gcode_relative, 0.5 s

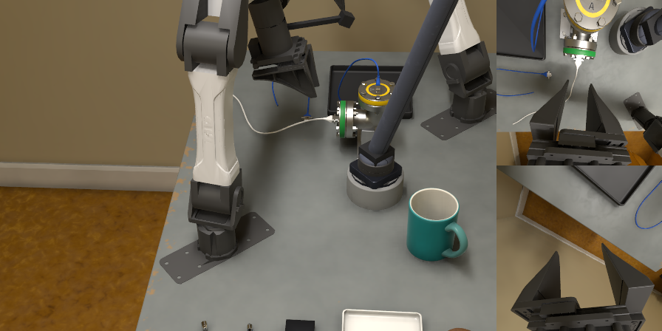R 400 -295 117, -8 2 -100, -5 100 2, 75. L 178 -2 134, -22 -13 -97, -70 71 7, 36. Camera -819 781 1006, 65 -41 -64, -57 -82 -6

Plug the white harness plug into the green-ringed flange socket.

M2
